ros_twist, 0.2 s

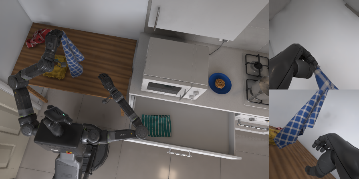R 498 -183 1006, 46 51 -73, 56 47 68, 57, tips 15 11 124, 21 83 125, 4 83 125, -13 83 122, -27 85 109. L 614 47 1400, 91 -10 -41, -40 5 -91, 0, tips 15 -51 119, 17 -57 125, 3 -53 124, -12 -49 122, -27 -52 109. Base. Camera -52 -452 2441, 34 0 -94, 14 -99 5

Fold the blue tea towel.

right_twist: {linear: {x: 0.001, y: -0.001, z: 0.014}, angular: {x: 0.06, y: 0.22, z: 0.00}}
right_gripper: {position: 0.057}
right_thumb: {thumb_x: 0.000, thumb_y: 0.000, thumb_z: 0.000}
right_index: {index_x: 0.000, index_y: 0.000, index_z: 0.000}
right_middle: {middle_x: 0.000, middle_y: 0.000, middle_z: 0.000}
right_ring: {ring_x: 0.000, ring_y: 0.000, ring_z: 0.000}
right_little: {little_x: 0.000, little_y: 0.000, little_z: 0.000}
left_twist: {linear: {x: -0.026, y: 0.003, z: -0.001}, angular: {x: -0.02, y: 0.03, z: -0.28}}
left_gripper: {position: 0.000}
left_thumb: {thumb_x: 0.000, thumb_y: 0.000, thumb_z: 0.000}
left_index: {index_x: 0.000, index_y: 0.000, index_z: 0.000}
left_middle: {middle_x: 0.000, middle_y: 0.000, middle_z: 0.000}
left_ring: {ring_x: 0.000, ring_y: 0.000, ring_z: 0.000}
left_little: {little_x: 0.000, little_y: 0.000, little_z: 0.000}
cmd_vel: {linear: {x: 0.000, y: 0.000}, angular: {z: 0.00}}
